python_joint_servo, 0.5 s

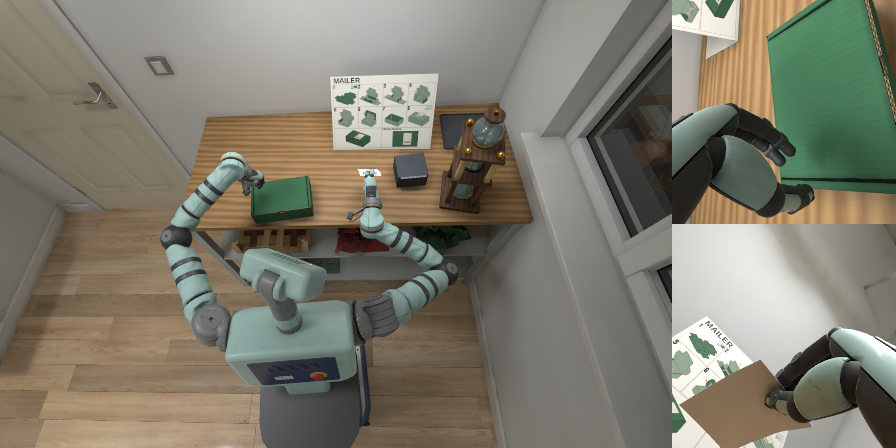R joints 43 62 -20 131 8 -79 92, 601 -271 1032, 87 -12 -47, 47 -6 88, 0, tips 12 36 104, 16 44 105, 4 44 104. L joints 100 53 -56 82 114 -108 32, 625 161 988, -4 38 -92, -66 68 31, 30, tips 13 -19 104, 18 -60 105, 4 -61 105. Torso joints 146. Base. Camera -102 -179 2001, 47 4 -88, -7 -99 -8
right.servo_j([0.743, 1.086, -0.340, 2.282, 0.147, -1.387, 1.614])
right.gripper.move(0.000)
right.move_thumb(0.012, 0.036, 0.104)
right.move_index(0.016, 0.044, 0.105)
right.move_middle(0.004, 0.044, 0.104)
left.servo_j([1.738, 0.920, -0.976, 1.427, 1.991, -1.883, 0.557])
left.gripper.move(0.030)
left.move_thumb(0.013, -0.019, 0.104)
left.move_index(0.018, -0.060, 0.105)
left.move_middle(0.004, -0.061, 0.105)
torso.move(0.146)
base.move(0.000, 0.000, 0.000)

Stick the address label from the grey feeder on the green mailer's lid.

right.servo_j([0.992, 0.704, -0.580, 2.224, 0.068, -1.695, 1.554])
right.move_thumb(0.013, 0.047, 0.099)
right.move_index(0.016, 0.034, 0.101)
right.move_middle(0.004, 0.040, 0.102)
left.servo_j([1.735, 0.920, -0.975, 1.428, 1.989, -1.880, 0.556])
left.move_thumb(0.013, -0.018, 0.104)
left.move_index(0.018, -0.061, 0.105)
torso.move(0.147)
